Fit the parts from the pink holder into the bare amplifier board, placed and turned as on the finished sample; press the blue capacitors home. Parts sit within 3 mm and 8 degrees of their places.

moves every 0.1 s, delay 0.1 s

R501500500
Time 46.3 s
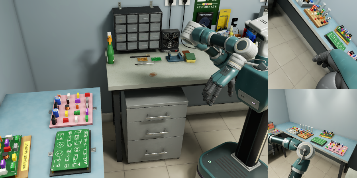C535 R591665474500600500414500450096t515488623i521606624m504606625r487607622l472604602e572629559

R501498500
R501495500e500495500
R502489499e500489499
R502484499e499483499
R502479499e499479500
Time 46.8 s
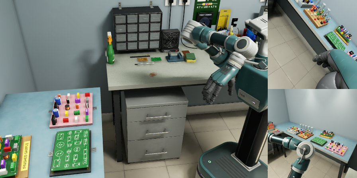C535 R591662474500600500414500450096t515488623i521606624m504606625r487607622l472604602e573625559

R501474500e500477500
R501470500e501476500
R501473500e501477500
R502476500e500478500
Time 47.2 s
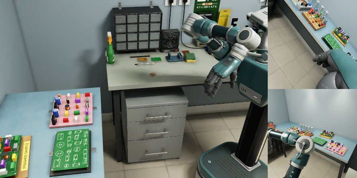C535 R591651474500600500414500450096t515488623i521606624m504606625r487607622l472604602e573615559

R502478500e500479500
R502479500e500479500
R501480499e499479500
R501479499e499479499
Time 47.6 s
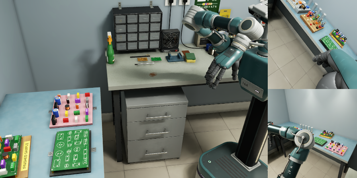C535 R591644474500600500414500450096t515488623i521606624m504606625r487607622l472604602e573609559

R501477499e499478499
R502476500e500477500
R502477500e500478500
R502478500e500479500
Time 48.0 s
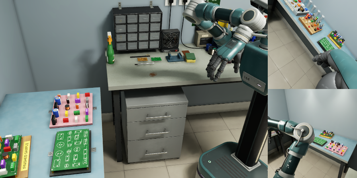C535 R591633474500600500414500450096t515488623i521606624m504606625r487607622l472604602e573597559

R501480500e499480500
R502479499e499479500
R502479499e499479499
R502478499e500478500
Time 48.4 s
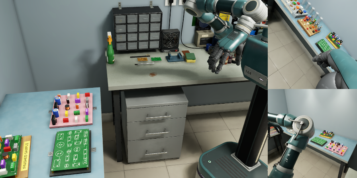C535 R591626474500600500414500450096t515488623i521606624m504606625r487607622l472604602e573591559

R501478500e499479500
R501478500e499478500
R502477500e499478500
R502479500e499478500
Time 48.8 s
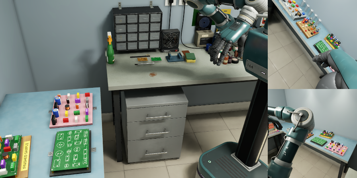C535 R591617474500600500414500450096t515488623i521606624m504606625r487607622l472604602e573582559

R502482500e498479500
R501488499e498485500
R501494499
hold
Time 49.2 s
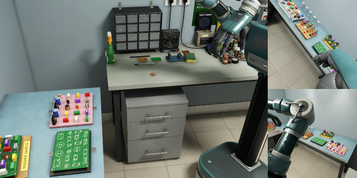C535 R591610474500600500414500450096t515488623i521606624m504606625r487607622l472604602e572573559

hold
hold
hold
hold
B502500499
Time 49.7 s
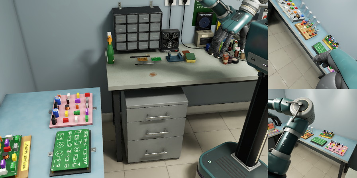C535 R591610474500600500414500450096t515488623i521606624m504606625r487607622l472604602e572573559

B505501498
B510502496
R501500499 B516503494
B522504492
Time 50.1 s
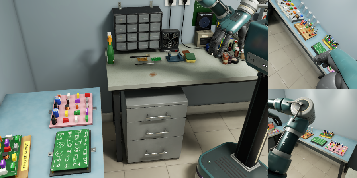C535 R589610473500600500413500450096t515488623i521606624m504606625r487607622l472604602e571573558

B527505491
B531506489
B535506487
B539507485
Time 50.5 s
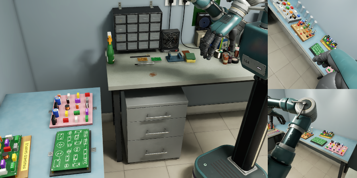C535 R576610467500600500412500453096t515488623i521606624m504606625r487607622l472604602e561574553

B543507484
B547508483
B550509482
B553509481
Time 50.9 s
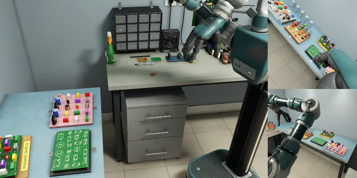C535 R561610461500600500410500457096t515488623i521606624m504606625r487607622l472604602e551573548

B556509480
B558510479
B560510478
B561510477
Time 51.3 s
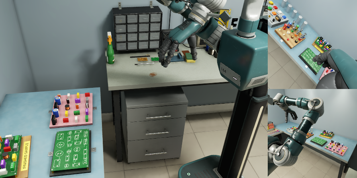C535 R535610451500600500407500463096t515488623i521606624m504606625r487607622l472604602e529573538

B562510477
B562511477
B561511478
B561510478
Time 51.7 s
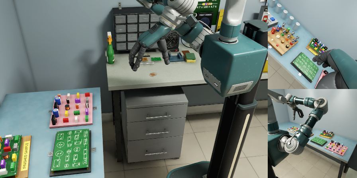C535 R510610444500600500405500469096t515488623i521606624m504606625r487607622l472604602e509573532

B560510478
B559510478
B557510479
B554509480
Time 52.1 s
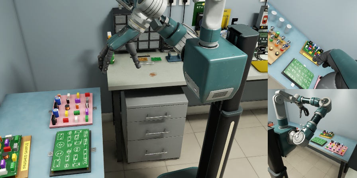C535 R488610440500600500403500474096t515488623i521606624m504606625r487607622l472604602e494573527

B551509481
B548508482
B545508483
B542507485
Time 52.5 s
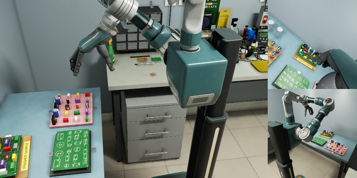C535 R467610436500600500402500479096t515488623i521606624m504606625r487607622l472604602e477573523

B537507486
B533506488
B528505490
B523504492
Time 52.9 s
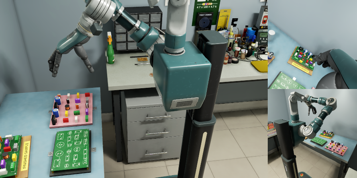C535 R451610434500600500402500483096t515488623i521606624m504606625r487607622l472604602e464573521

B518503493
B513502495
B508502497
hold
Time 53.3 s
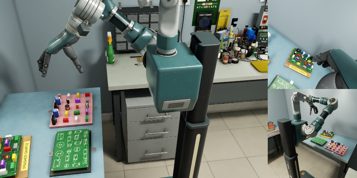C535 R444610434500600500401500484096t515488623i521606624m504606625r487607622l472604602e458573520

hold
hold
hold
hold
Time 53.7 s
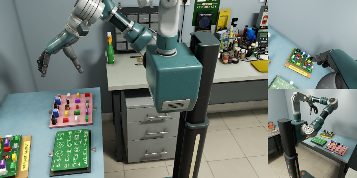C535 R444610434500600500401500484096t515488623i521606624m504606625r487607622l472604602e457573520

hold
hold
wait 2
Ri499500500m500490500r500497501
Ri497500500m500466493r500476499l501488505
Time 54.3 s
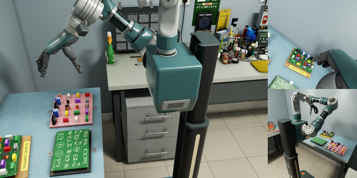C535 R444610434500600500401500484096t515488623i521606624m504606625r487607622l472604602e457573520

Ri495500500m501445471r501442481l505457504
Ri495500500m502451457r502440455l507437480
Rm501473461r502462451l505450456
Rm501492480r501489467l503478458
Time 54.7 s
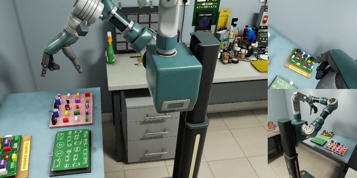C535 R443610434500600500401500484075t515488623i517605624m505552599r488550603l476560605e457573520

Rm501497492r501499488
Rm501500495
Rm500500496r501500498l501500498
Rr500500498l500500498
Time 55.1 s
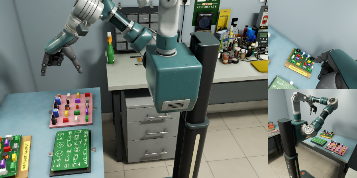C535 R443610434500600500401500484071t515488623i515605624m506543577r490540570l479538563e457573520

Rr500500498l500500498
Rr500500498l500500498
R501500502t500505502i500489502r500501498l500501498
R501500506t500511502i500483502
R501499519500500501500t500511501i500484501
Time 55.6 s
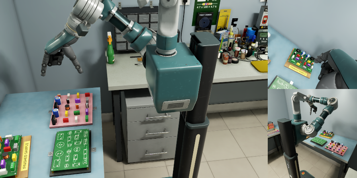C535 R443610434500600500401500484066t515490624i515599625m506543575r490540567l479539560e457574521

R501497536500500502500t500512500i500489500
R500496555500501503500t500510500i500496500
R499495568500501503500t500504500i500499500
R499495574500500503500t500511500i501486499m500500498r500500499l500500499
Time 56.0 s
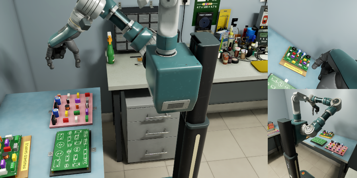C535 R443609451497600499401497485044t515505625i515585626m506543575r490540566l479539560e459577540

R499495576500500503500t500501500i500499500m500500499r499500500l501500500e525526572
R500496575500501503500t500503500e531530569
R500495575500501503500m500500501e536534564
R500496575500501503500e539540559
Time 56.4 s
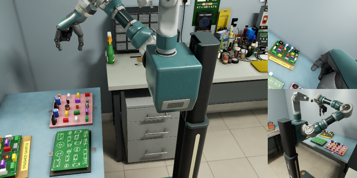C535 R441607478493600498401493486039t515509625i515582626m506543573r490540566l479539559e467586562

R499496575500501504500e542543553
R499496571r501500500e542542544
R499496563501500503500
R500497547
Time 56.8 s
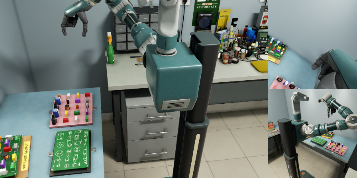C535 R440606508488599498402488487039t515510625i515584626m506543574r490540566l479539560e483602583

R501498528501501502500
R501499512
hold
R501499500
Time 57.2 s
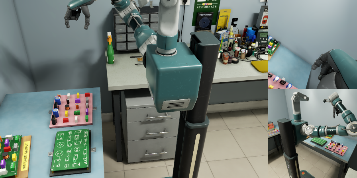C535 R440605522486599498402486487039t515510625i515584626m506543574r491540566l479539560e491610589

R501499499
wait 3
R502499498
R503499497
hold
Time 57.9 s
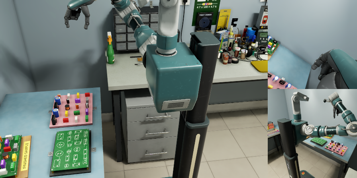C535 R440605522486599499402486487039t515510625i515584626m506543574r491540566l479539560e491610589

hold
hold
R501498499t500503500i500496500
R501497500500502500500t500509500i500491500
R499497502500505499500t500510500i500489500
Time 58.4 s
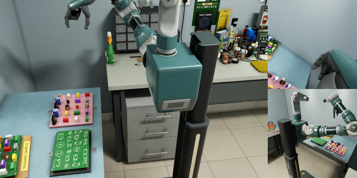C535 R440604522486599499402486487038t515510625i515584626m506543574r491540566l479539560e491609589

R496498504500508499500t500510500i500495500
R493501506500511499500t500503500i500495500
R492504507500513499500t500503500
R492509508501514499500t500504499i500493499
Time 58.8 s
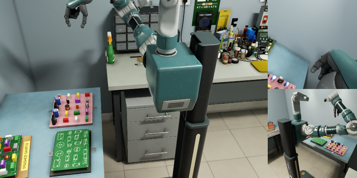C535 R438604524487599500401487497023t515521625i515575626m506543574r491540566l479539560e490608588

R492513508501514499500t501516496i502483496m500500497r499500497l500500498
R492518507500514499500t500501500i499500500m500501500r499500500l499500500
R492522508500514499500i499505501m500500501
R492526508500514499500l500500501
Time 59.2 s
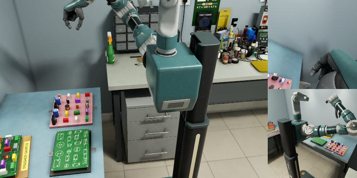C535 R434609527489599502402489517007t516530623i516563624m506543572r490540565l479539558e488609587

R492529508500513499500
R492532508500513499500
R492534508500514499500t500499500e505508504
R492537508500514499500
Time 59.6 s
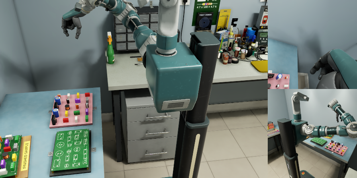C535 R430620531491600503407490534019t515523625i515571625m506543574r490540566l478539560e488612588

R492539508500514499500
R491542508500514499500
R491543508500514499500
R492544508500513499500
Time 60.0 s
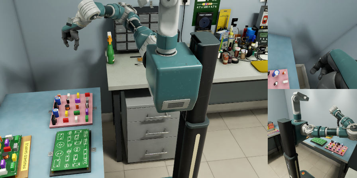C535 R426639535494600504416492554019t515523625i515571626m506543574r490540566l478539560e488617589

R492544508500513500500
R492545509499514500500
R492545508499514499500
R492545508500514499500
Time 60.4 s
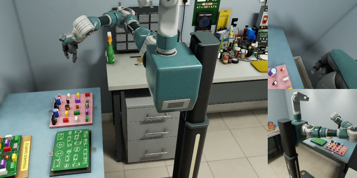C535 R422657539496600504428494569019t515522625i515571626m506543574r490540566l478539560e486621589

R492545508500513500500
R492544509500513500500e492505496
R492543509499514500500
R491540509499514500500
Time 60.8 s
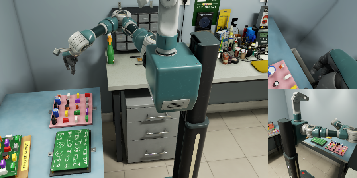C535 R418675543498600504442495581019t515522625i515571626m506543574r490540566l478539560e482623587

R492540508499514499500
R492538508499513500500
R492536508499513500500
R492533509499514500500
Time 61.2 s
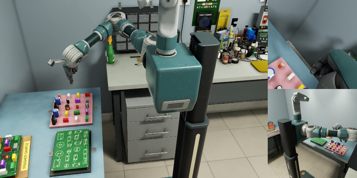C535 R414691546499600502459498591019t515522625i515571626m506543574r490540566l478539560e477627584

R492529509499514500500
R492526509500513500500
R492523508500512500500
R494519506499510500500
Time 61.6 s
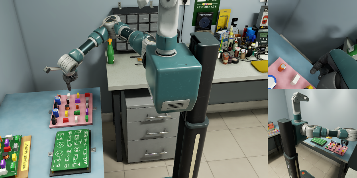C535 R410703550500600501477499597019t515522625i515571626m506543574r490540566l478539560e471630580

R497515504499507501500
R499510502500504501500
R500506500
hold
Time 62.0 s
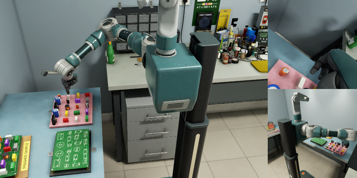C535 R408709552500600500486500599019t515522625i515571626m506543574r490540566l478539560e469632579

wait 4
R501499500
hold
hold
hold
R500502499
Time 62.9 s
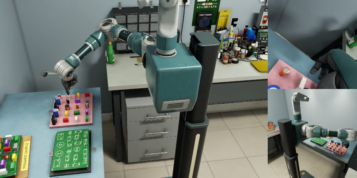C535 R408710552500600500486500599019t515522625i515571626m506543574r490540566l478539560e469632579

R499505498499500500500
R499509498
R500510498
R501512499
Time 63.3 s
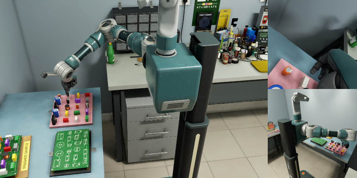C535 R408712551500600499486501599019t515522625i515571626m506543574r490540566l478539560e469633578

R502511499t500504500i500497500
R502508499t500506500i500495500
R501504499i500494500
Rt500505500i500494500
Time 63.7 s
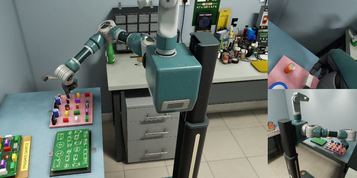C535 R408716551500600499486501599013t515527625i515567626m506543574r490540566l478539560e468635577

Rt500505500i500494500
Rt500504499i500495499
Rt501511497i502489497m500500497r500500497l501500498
Rt501517494i503483494
Rm500500497l501500497
